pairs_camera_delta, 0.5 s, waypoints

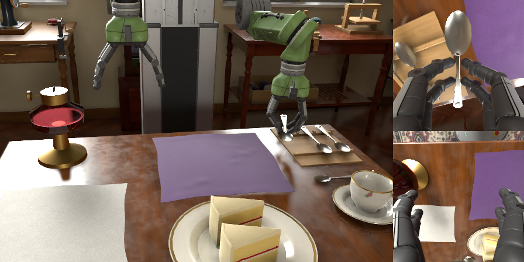R -158 -119 898, -3 90 43, 98 -6 20, 126, tips 18 -74 147, 18 74 147, -18 74 147, -18 -74 147. L 235 -11 1018, -3 90 43, -98 -10 15, 9, tips 18 11 146, 18 -14 147, -18 -13 147, -18 12 147. Base. Camera 1247, 3 -90 -43

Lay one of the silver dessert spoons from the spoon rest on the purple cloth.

R: position x=+0 y=+1 z=+0 rotation rx=+0.0 ry=+0.0 rz=+0.0 | L: position x=-117 y=+13 z=-39 rotation rx=-1.2 ry=+31.9 rz=+15.8 grip=-9 thumb thumb_x=+0 thumb_y=-9 thumb_z=-4 index index_x=+0 index_y=+14 index_z=-6 middle middle_x=+0 middle_y=+14 middle_z=-6 ring ring_x=+0 ring_y=-13 ring_z=-5 | base forward=+0 left=+0 turn_left=+0.0
